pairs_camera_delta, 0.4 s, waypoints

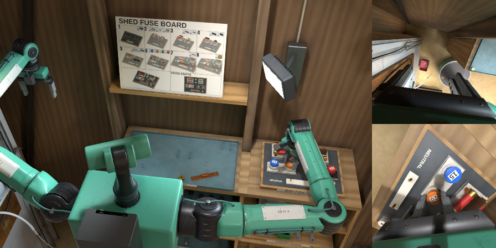R 441 168 1730, 2 72 69, -60 -55 58, 33. L -589 -124 1652, 2 72 69, 99 9 -12, 110. Base. Camera 1387, -2 -72 -69

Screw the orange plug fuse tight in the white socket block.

R: rotation rx=+0.9 ry=+39.9 rz=+38.4 grip=-10 | L: position x=+0 y=+0 z=+0 rotation rx=+0.1 ry=+0.0 rz=+0.0 | base forward=+0 left=+0 turn_left=+0.0
